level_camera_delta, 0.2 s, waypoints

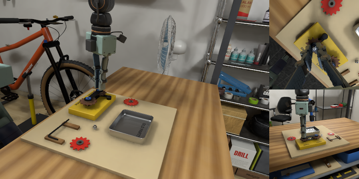R -103 282 656, 0 100 0, 72 0 -70, 13. Base. Camera 372, 4 41 91, 100 -10 0

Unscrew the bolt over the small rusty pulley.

R499501500500556500500 B500500500
